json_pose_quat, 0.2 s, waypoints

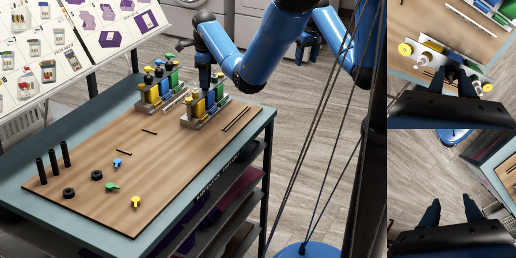R 300 -337 165, 14 -8 -99, 48 88 -1, 53. L 526 -25 141, 0 0 -100, 38 -92 0, 32. Base. Camera -419 1220 941, 53 -66 -54, -79 -61 -3
{"right": {"position": [0.300, -0.337, 0.165], "rotation": [0.076, 0.248, 0.966, -0.022], "gripper": 0.053}, "left": {"position": [0.526, -0.025, 0.141], "rotation": [0.000, 0.981, 0.195, -0.001], "gripper": 0.032}, "base": [0.000, 0.000, 0.000]}

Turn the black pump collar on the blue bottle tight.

{"left": {"position": [0.526, -0.025, 0.140], "rotation": [0.000, 0.991, 0.135, -0.001], "gripper": 0.024}}
